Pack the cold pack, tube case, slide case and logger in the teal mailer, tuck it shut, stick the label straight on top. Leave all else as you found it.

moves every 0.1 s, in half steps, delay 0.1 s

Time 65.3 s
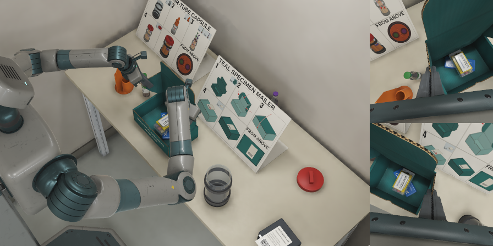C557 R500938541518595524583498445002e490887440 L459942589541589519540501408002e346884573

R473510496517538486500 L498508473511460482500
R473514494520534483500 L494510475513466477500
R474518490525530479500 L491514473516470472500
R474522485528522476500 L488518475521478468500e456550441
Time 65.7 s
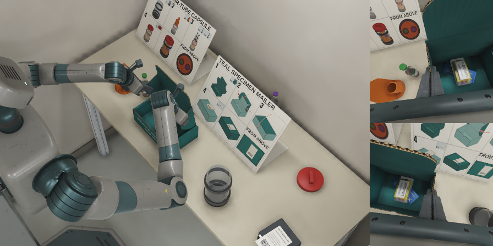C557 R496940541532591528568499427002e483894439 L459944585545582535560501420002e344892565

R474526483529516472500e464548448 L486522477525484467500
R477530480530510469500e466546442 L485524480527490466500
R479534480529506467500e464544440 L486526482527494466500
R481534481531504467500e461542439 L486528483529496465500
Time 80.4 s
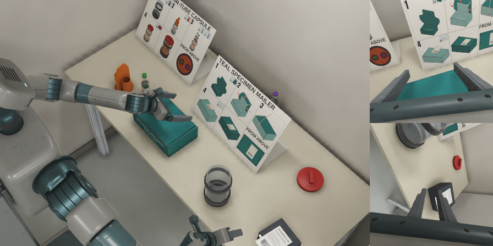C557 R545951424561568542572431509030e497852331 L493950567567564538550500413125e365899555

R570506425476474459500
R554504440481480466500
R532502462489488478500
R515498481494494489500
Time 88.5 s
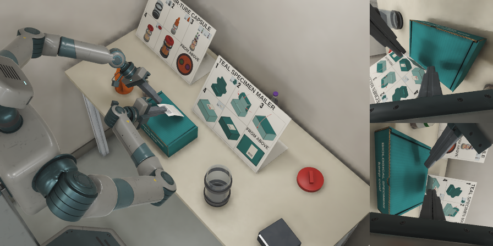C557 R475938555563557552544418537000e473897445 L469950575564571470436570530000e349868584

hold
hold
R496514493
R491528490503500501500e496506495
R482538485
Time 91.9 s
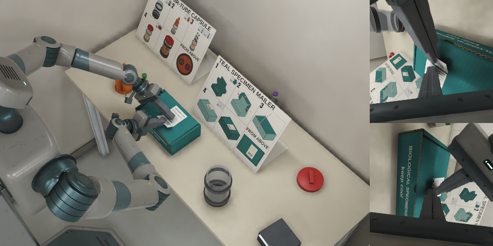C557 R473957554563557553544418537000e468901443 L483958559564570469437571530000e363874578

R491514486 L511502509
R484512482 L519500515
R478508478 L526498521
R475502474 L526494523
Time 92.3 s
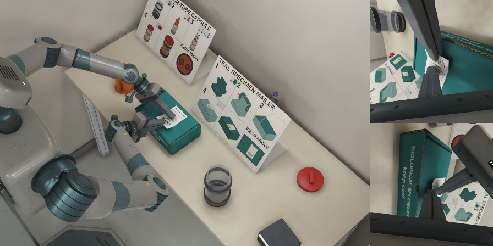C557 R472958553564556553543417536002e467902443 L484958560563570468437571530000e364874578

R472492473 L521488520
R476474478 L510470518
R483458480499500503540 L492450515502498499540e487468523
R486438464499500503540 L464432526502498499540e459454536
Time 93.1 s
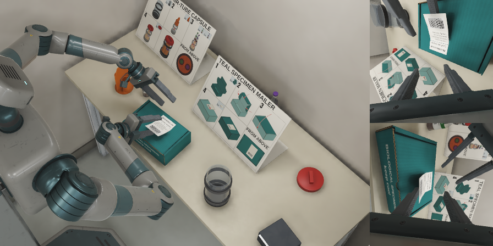C557 R466944540563558553544418537069e471903436 L477943571564571470436571530070e357865584

R483424415e527498466 L415416544e414448526
R483426415e524498469 L416416546e414448519
R484430419e519498473 L419420543e421450515
R487450441e509500482 L442444529
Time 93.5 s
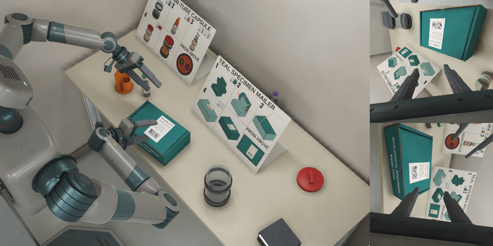C557 R463931526562558553544418537069e476904428 L462929579564571470436571530070e341855590

Re503500495 L470468512
L492490501
R501498497500502500500
hold
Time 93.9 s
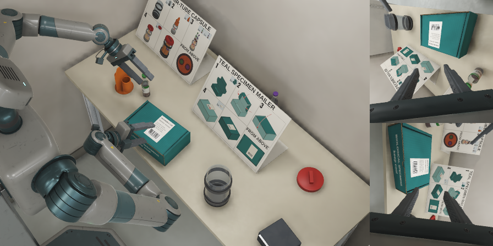C557 R461927521563558553544418537069e477904426 L457924582564571470436571530070e333850591

hold
R475534508500498500460
R452570522500494500460
R435598532500492500460
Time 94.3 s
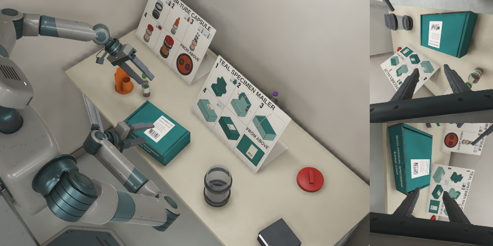C557 R459930522562558553544418537049e476904426 L457924582564571470436571530070e333850591

R431604535499492498466e442524517
R435606532500492500500e445520518
R442606529500492500500e449518517
R462606521e458516507
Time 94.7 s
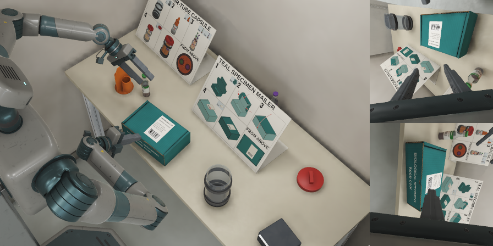C557 R448948528561557555542418539000e466909429 L457924582564571470436571530070e333850591

R482602516e468512504
R500590513
R511574513501498502500
R518548515
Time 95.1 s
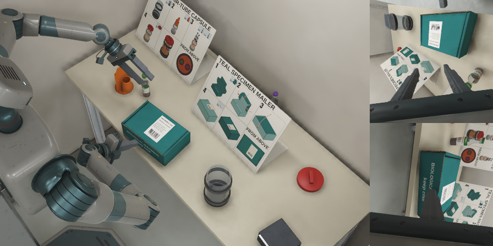C557 R445965532560557556541418540000e459911430 L457924582564571470436571530070e333850591

R521526520
R523508524
R523500524 L501500496500500500460
R524498524 L512512484500500500460
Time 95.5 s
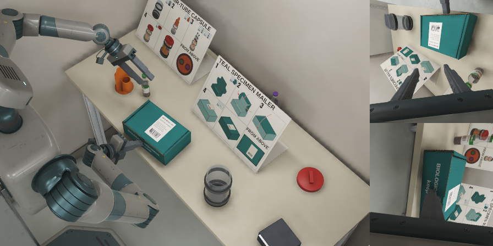C557 R449970536559558556542418540000e459911432 L457924582564571470436571530068e333850591

R525498526 L522528472500498500460
R524498524 L532538462500496500463
R521496519 L535542459
R508488506502502499500e504492513 L536542457500494500500
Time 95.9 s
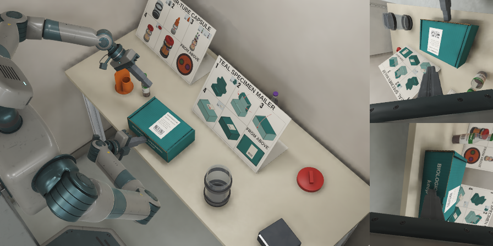C557 R453970540559558556542418540000e460910434 L461929578564571470436571529000e336853590

R497476497502506499500 L535542457
R495454491 L535542457502494499500
R503434489 L535542459
R517420494500498500500 L535542457502496499500
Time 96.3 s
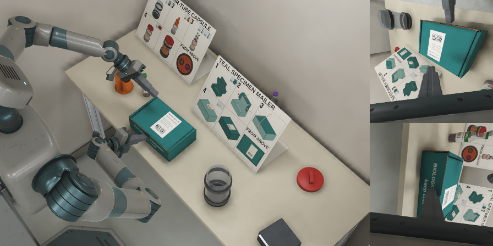C557 R453965540561557555543418538000e460909435 L467937571565571472435571528000e343858588

R532418502500492500500 L535544459500496500500e544526488
R550436519e559468508 L535544459500494500500
R565460532499494498500 L535542459500494500500
R575482545 L535542459
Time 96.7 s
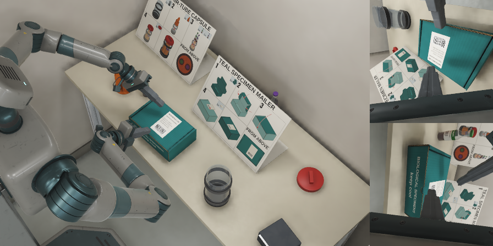C557 R459953542559558557541418540000e468906434 L473944565566570474434571526000e350862586

R577496549 L532540462500496500500
R557500534 L522526472
R528500516
L501502491502498499500
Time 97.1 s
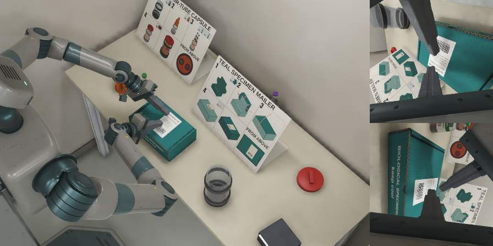C557 R471952549558557557540418541000e474901438 L478951559566570475434571524000e356867583

hold
hold
R501498497
hold
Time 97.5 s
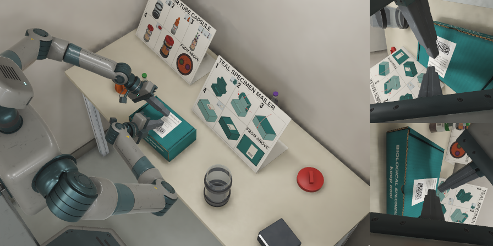C557 R471952549558557557540418541000e474900438 L478951559567570476434571524000e356868583

hold
R505514496503500501500 L510516484
R509528495 L517534474501502502500
R508534493 L516542472
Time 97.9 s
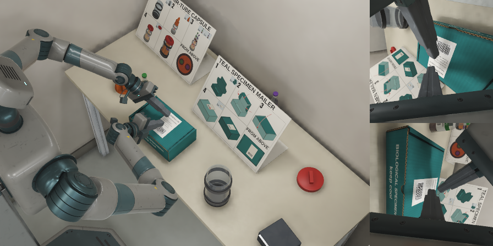C557 R472953549558557558541418540000e474901438 L479953558567570476434571524000e356868582

R504528494 L511534482
R501518496 L503522491
R497510497 L501512496
R491504492 L506504504
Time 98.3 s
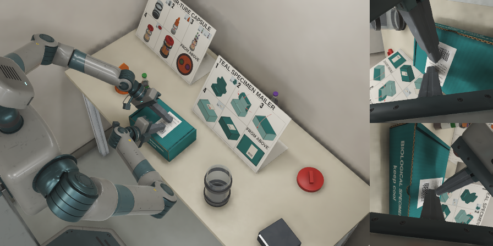C557 R473958549558557558541418540000e473902437 L481958555566571475434571525000e360872580

R485502486 L514502510
R481502479e499504496 L520502517
R482502478 L524502522
R482496478 L519496521
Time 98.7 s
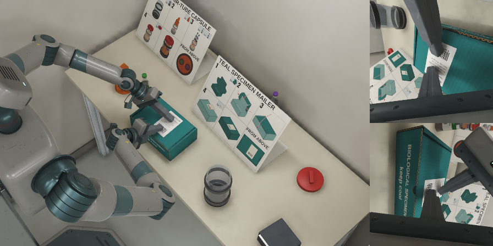C557 R471959547558557558540418540000e472903436 L483958557566571475434571525000e362872579

R483488480 L516488522
R486470483 L506470519
R489450487500502500500 L492450515
R491434465 L464430520
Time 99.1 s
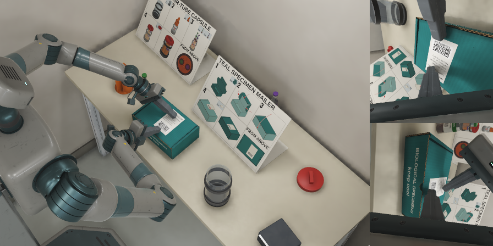C557 R468956544558557558541418540000e473903434 L485956561566571475434571525000e364872579

R489428440500502500540 L435420527500500500540e433446539
R489426420500500500540 L417416535500500500540e414440540
R487426416500500500540 L411414537500500500540e409438536
R489426413500500500540 L411416535500502500530e409442530
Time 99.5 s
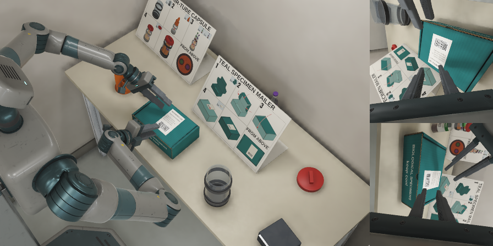C557 R466944535558558558541418540039e477902429 L475943566566571476433570525053e354863586

R489426413501500497530 L413414537e407442524
R489426413e527492460 L411416537e407442517
R490430417e522492465 L417420535
R494450441500502500500e516494478 L440442523
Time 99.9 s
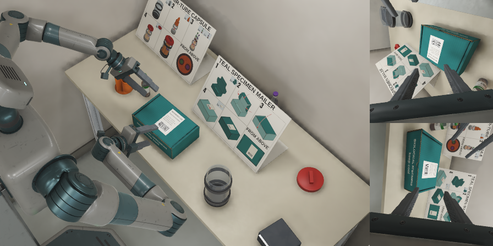C557 R464932520558557558541418540070e482902421 L459929574566571476434570525070e337853590

R498474467 L469470508
hold
hold
hold
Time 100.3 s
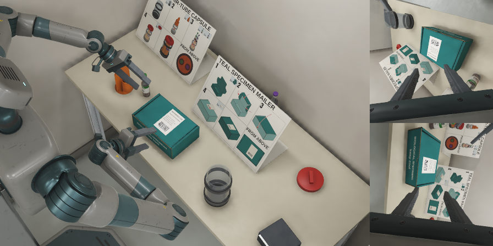C557 R463927515558558558541418540070e484901417 L454924576566571475434571525070e329848591

hold
hold
hold
hold
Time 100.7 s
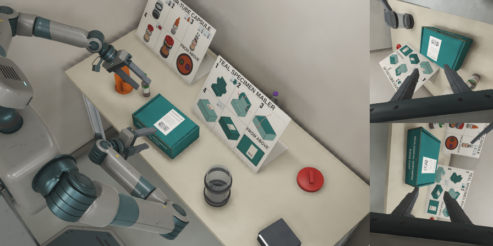C557 R463927515558557558541418540070e484901418 L454924576566571475434571525070e329847591

hold
hold
hold
hold
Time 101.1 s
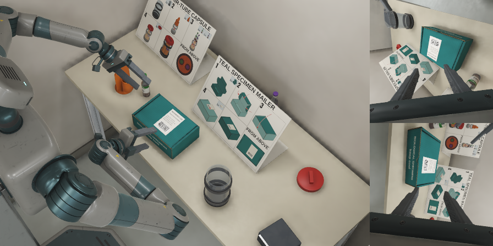C557 R463927515558557558541418540070e484901418 L454924576566571475434571525070e329848591

hold
hold
hold
hold
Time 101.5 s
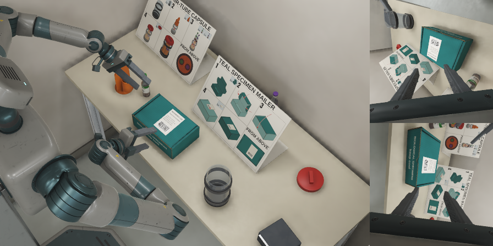C557 R463927515558557558541418540070e484901418 L454924576566571475434571525070e329848591

done
